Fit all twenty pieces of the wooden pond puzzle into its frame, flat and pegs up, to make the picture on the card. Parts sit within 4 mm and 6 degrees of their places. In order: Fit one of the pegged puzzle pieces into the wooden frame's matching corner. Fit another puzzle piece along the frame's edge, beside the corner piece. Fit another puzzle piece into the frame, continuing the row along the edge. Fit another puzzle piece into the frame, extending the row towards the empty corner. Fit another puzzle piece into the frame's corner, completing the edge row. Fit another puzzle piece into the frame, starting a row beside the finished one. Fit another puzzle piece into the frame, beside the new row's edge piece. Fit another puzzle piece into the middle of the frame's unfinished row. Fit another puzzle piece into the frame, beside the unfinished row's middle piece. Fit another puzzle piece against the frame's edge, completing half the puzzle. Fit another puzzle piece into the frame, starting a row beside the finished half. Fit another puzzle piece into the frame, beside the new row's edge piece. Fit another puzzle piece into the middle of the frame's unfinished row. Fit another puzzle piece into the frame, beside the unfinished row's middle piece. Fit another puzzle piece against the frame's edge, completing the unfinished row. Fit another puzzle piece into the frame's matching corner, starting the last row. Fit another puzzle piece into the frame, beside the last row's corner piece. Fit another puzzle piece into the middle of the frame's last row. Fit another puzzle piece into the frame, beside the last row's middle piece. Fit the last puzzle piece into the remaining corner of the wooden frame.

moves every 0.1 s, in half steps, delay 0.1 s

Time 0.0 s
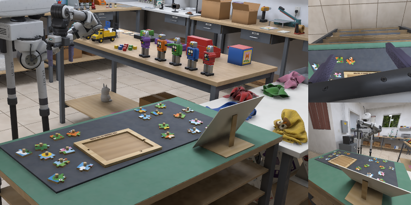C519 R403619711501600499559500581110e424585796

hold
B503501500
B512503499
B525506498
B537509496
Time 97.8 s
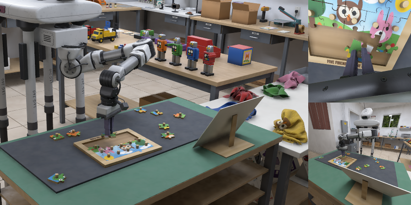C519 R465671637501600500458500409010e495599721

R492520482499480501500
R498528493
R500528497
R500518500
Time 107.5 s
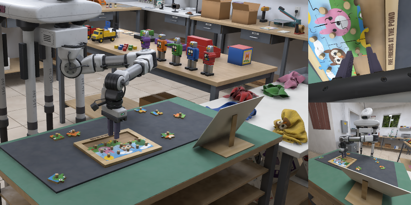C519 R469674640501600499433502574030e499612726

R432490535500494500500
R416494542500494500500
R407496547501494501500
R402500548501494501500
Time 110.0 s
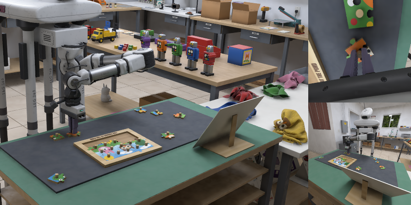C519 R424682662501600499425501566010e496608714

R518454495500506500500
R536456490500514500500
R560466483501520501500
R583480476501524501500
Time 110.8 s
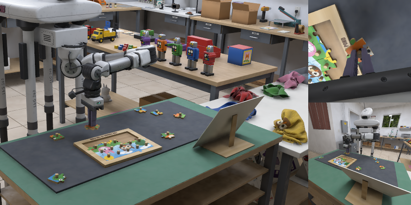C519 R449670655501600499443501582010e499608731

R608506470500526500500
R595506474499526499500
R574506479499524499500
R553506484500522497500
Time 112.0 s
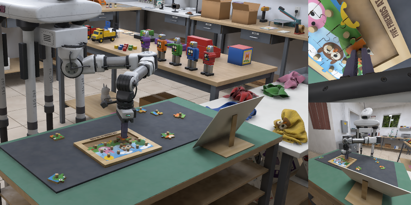C519 R480678647501600499471501596010e500617735

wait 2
R500504500
R499508501
R499512501
R500510500
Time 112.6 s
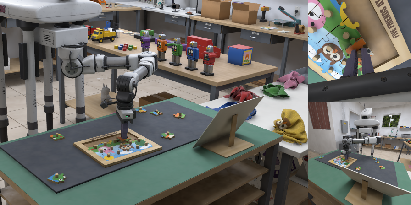C519 R480679647501600499471501596010e500617735

hold
R500502500
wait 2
R500506500
R500510500500500500511
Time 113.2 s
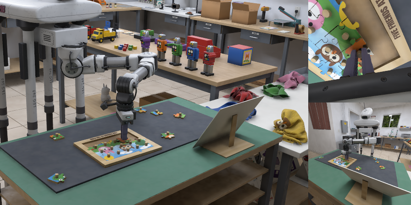C519 R480680647501600499471501596010e500618735

R500508500
hold
hold
hold
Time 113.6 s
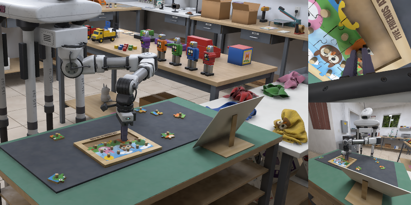C519 R480681647501600499471501596019e501618735

hold
R500498500500500500509
R500482500
R501464501
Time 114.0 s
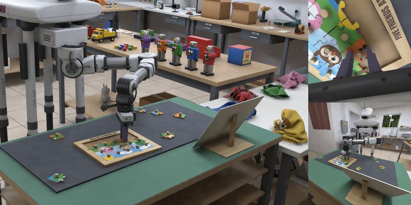C519 R480681647501600499471501596030e501618735

R512460517
R525466535
R543478557
R557488573
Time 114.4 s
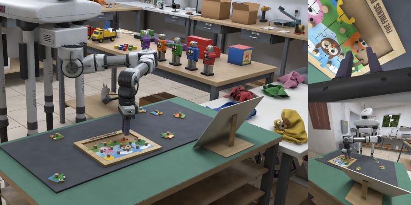C519 R483674650501600499471501596030e500615740

R571494591
R578494601
R580494605
R580496605500502500500
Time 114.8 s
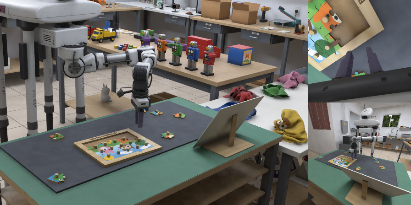C519 R497672669501600499471501596030e497614760

R580498605
R582500605e463514580
R582500605
R582502605
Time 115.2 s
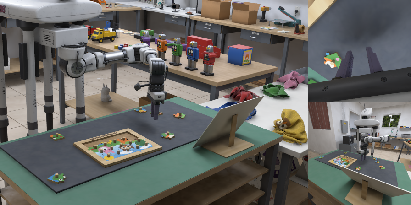C519 R514671692501600499472501596030e489617779

R581506604
R580508602499500499500
R574508597
R565506586
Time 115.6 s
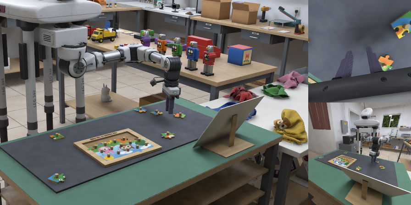C519 R534672717501600499472502596030e481619793

R553506566
R538506547
R522514529
R512522517
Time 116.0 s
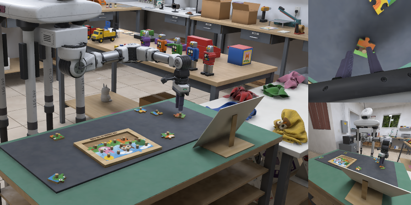C519 R543673729501600499472501596030e479620795

R506516505
R501506501
hold
hold
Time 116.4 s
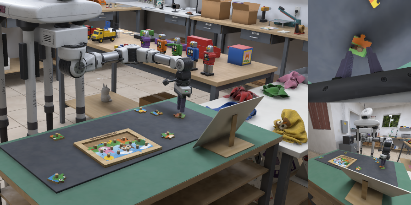C519 R545676731501600499472501596030e479621795

hold
R501520499500500500495
R500536497500500500489
R500532497
R500516500500500500470
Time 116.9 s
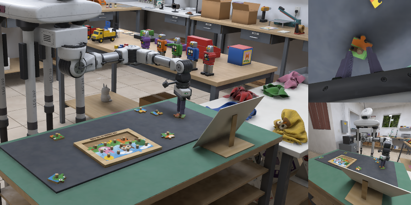C519 R545680731501600499472501596030e479623795

hold
R500502500
hold
R500498500
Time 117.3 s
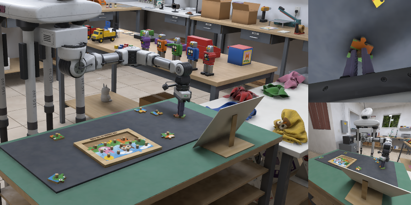C519 R545682731501600499472501596010e479624795

R500480500
R499462499
R488454486500492500500
R476456470500484500500
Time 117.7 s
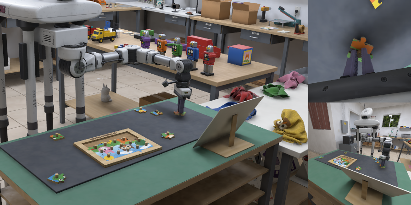C519 R544677731501600499471501596010e479622795

R463466449501476501500
R451480432501470501500
R441488417500468500500e519492474
R432492409499468501500e522498471
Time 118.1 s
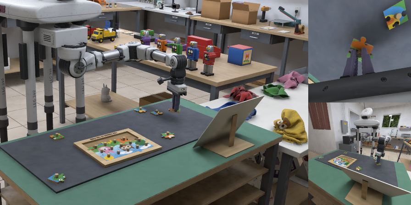C519 R534671716502600500451501587010e482617791

R429494403499468501500
R431494404500468500500
R431498404500468500500
R431500404499468501500
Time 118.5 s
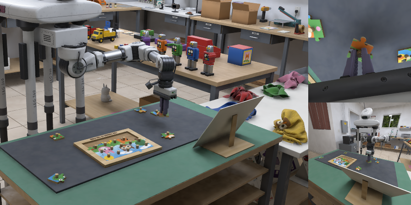C519 R521669698502600500434501575010e486615784

R429502403500468503500
R431502404501466501500
R431504404500466500500
R432506406497468500500e527500419
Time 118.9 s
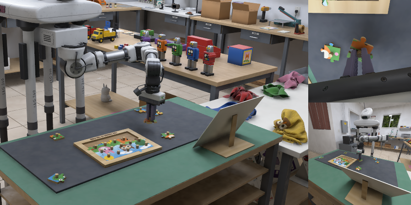C519 R506670677501600500418501557010e493612769

R437508413499468501500
R442508421500468500500
R456506439500470500500
R468504456500476500500
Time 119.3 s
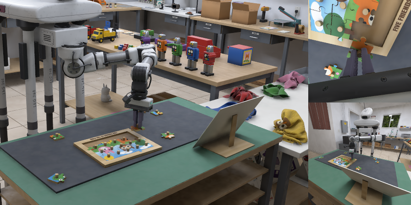C519 R493672659501600500407501536010e498611752

R481510474499484501500
R490518485499490499500
R497526494
R499528499
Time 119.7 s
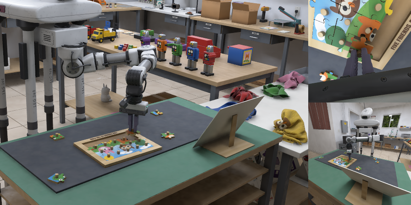C519 R489674654501600499403502525010e499611745

R500518500
R500508500
hold
hold
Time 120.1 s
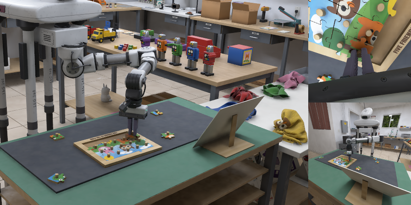C519 R489678654501600499403502526010e500613744

R500502503
R500504503500498500500
R500506503
R501506501
R500506500
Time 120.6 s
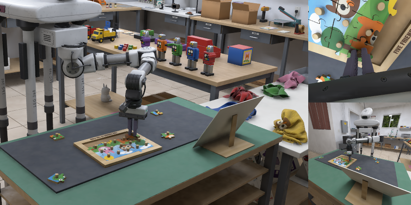C519 R489679654502600499403502525010e500613745

R500508500
hold
hold
hold
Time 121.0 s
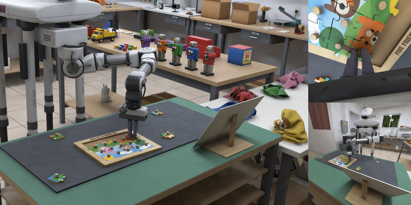C519 R489680655502600499403502525010e500614745

R501506501
R504510501500502500511
R504508501
hold
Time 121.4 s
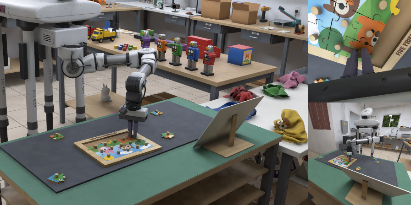C519 R489681655501600499403501526010e500615745

hold
R500498500500500500509
R499482501
R499464499500498500500
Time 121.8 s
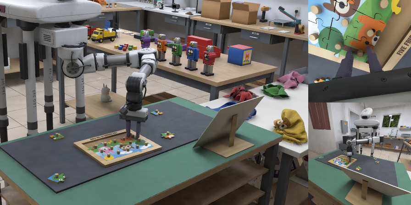C519 R490681655501600499403501526030e500615745

R490460485
R479466470500500500500
R463480449501502501500
R453488431
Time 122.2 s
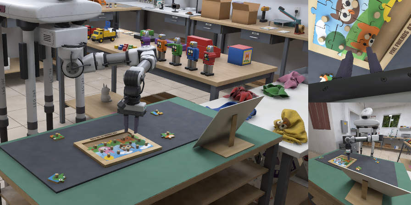C519 R487673650501600499403501525030e499611742

R441492414500502500500
R435494406
R432494403500504500500
R431494402e474506390
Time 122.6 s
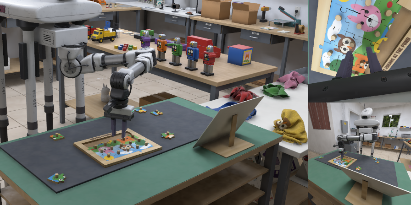C519 R472671629501600500404501527030e497609716

R431496402
R432498403499502499500
R432500403
R432502403499502501500
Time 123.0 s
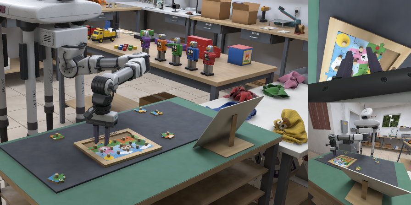C519 R459671611501600500404501528030e491610699

R432504400499502501500
R432504400
R432506400499502499500
R435506403499504499500
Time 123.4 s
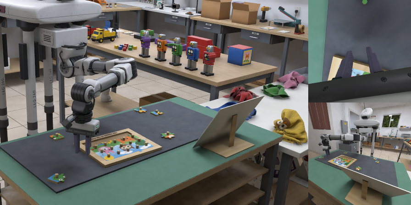C519 R442672587501600500404501529030e473613672

R439508410
R444508420499502501500
R457506438
R470506453499502499500
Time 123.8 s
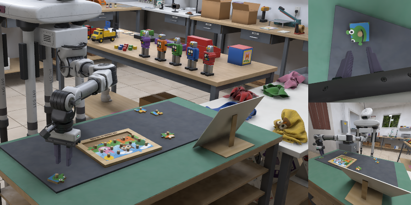C519 R431673572500600500405500531030e458615660

R484514471
R491522483
R498516493
hold
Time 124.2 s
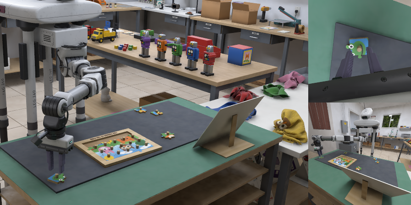C519 R428676566501600500405501532030e448618654

hold
R501518501499500501495
R501536501500500500489
R501534501500500500500
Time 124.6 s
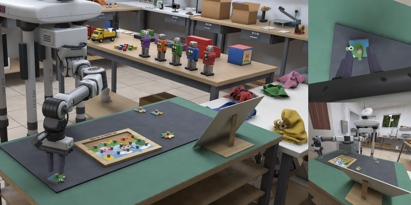C519 R428679566501600499405501532030e448619655

R500516500500500500476
R501504501
hold
R500502500
R500498500
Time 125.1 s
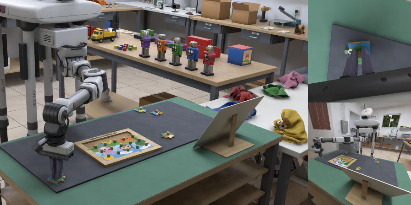C519 R428682566501600499405501532010e449621655

R500482500
R501462501
R506452517500504500500
R511456538500508500500
